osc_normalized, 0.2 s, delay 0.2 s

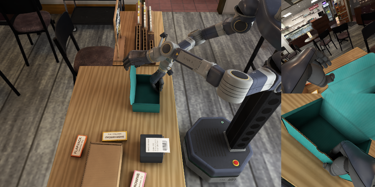R 518 -70 824, -28 14 -95, 96 10 -27, 0, tips 16 40 124, 21 54 126, 4 52 123, -12 48 122, -28 50 109. L 678 19 1118, 27 -29 -92, -94 10 -31, 24, tips 15 -27 124, 21 -66 125, 4 -66 125, -12 -67 122, -27 -69 109. Base. Camera 667 824 1843, -2 -65 -76, -100 3 0

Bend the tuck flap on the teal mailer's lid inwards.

[0.000, 0.000, 0.000, 0.000, 0.000, 0.000, 1.00, 0.000, 0.000, 0.000, 0.000, 0.000, 0.000, -0.003, 0.015, 0.007, 0.000, 0.000, 0.000, 0.000, 0.000, 0.000, 0.004, -0.004, -0.072, 0.000, 0.000, 0.000, 0.51, 0.000, 0.000, 0.000, 0.000, 0.000, 0.000, 0.000, 0.000, 0.000, 0.000, 0.000, 0.000, 0.000, 0.000, 0.000, 0.000, 0.000, 0.000]
